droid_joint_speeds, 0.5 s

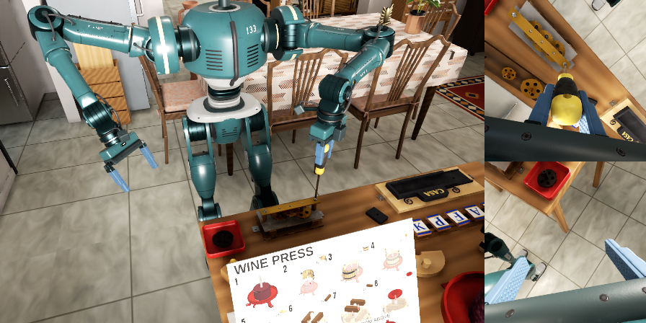R joints 7 110 -42 127 -72 22 -33, 339 -351 177, 36 37 -86, 71 -71 -1, 110. L joints 97 36 -100 93 96 -85 88, 492 160 247, 0 1 -100, -53 85 1, 33. Torso joints 438. Base. Camera 1154 -261 816, -76 21 -61, 28 96 -1

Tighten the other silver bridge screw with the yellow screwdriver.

[0.01, 0.00, 0.00, 0.00, 0.01, 0.00, -0.01, 0.00, 0.03, 0.00, -0.06, 0.02, 0.02, 0.05, 1.50, 1.00, -0.002, 0.000, 0.000, 0.000]
